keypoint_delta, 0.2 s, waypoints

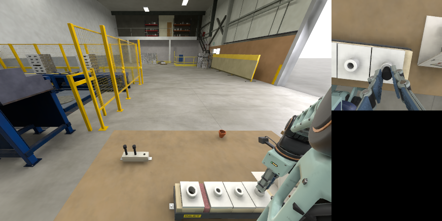R 399 475 258, 0 100 0, 93 0 37, 20. Base. Camera 654, 0 46 89, 100 0 0

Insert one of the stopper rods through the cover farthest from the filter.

R500501500488500495512500505 B500500500
